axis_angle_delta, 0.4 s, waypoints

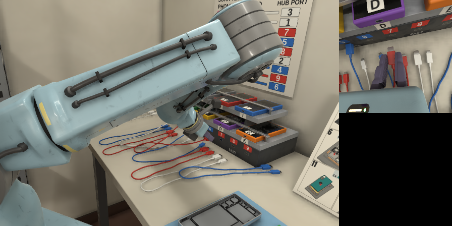R 623 -197 874, 61 -43 -67, -58 -81 0, 15. Base. Camera -95 -330 1213, 88 33 -34, 37 -93 3

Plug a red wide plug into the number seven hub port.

position: 1.8 -1.9 -1.3; rotation: 0.17 -0.61 0.77 0.1; gripper: 0.9
base: 0.0 0.0 0.0
